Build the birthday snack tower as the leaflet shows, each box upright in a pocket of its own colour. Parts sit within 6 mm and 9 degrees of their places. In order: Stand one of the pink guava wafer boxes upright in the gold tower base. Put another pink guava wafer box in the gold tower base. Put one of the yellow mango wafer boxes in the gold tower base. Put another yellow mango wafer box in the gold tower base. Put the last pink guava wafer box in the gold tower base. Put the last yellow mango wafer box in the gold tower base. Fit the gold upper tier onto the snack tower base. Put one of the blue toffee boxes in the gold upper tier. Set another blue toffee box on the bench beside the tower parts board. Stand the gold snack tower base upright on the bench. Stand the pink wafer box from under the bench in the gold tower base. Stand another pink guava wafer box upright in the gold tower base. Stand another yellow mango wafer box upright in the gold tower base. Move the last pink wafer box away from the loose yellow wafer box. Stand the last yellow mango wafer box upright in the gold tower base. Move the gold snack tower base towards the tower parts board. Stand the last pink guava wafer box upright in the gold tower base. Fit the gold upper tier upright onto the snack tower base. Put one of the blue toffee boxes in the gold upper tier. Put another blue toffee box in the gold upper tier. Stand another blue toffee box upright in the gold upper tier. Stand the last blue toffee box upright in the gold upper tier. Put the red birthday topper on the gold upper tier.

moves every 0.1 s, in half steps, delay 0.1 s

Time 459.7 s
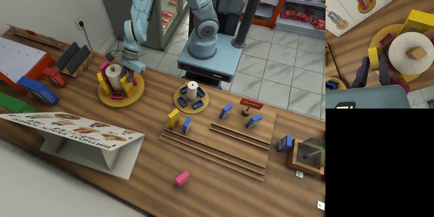C561 R444658376463578449419499558023e501564451

R516462510e512494543
R521466489502500499500
R526478463502500499513
R537486430505498497500
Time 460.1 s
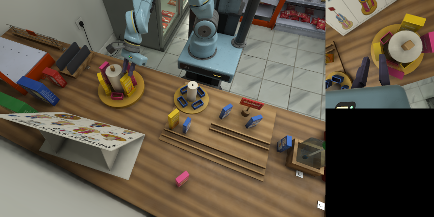C561 R447651378463578449419499558023e503563458

R545488415506496495500
R548490407e488508448
R549492404502498499500e488512444
R549492406500502500500e487514442
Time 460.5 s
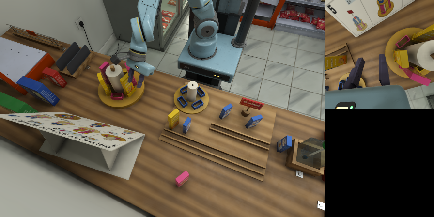C561 R456648360466581451418500557036e503564448

R550492404498506501500e494514434
R549494406496508502500e503514429
R552494407497508504500
R555496408497510504500
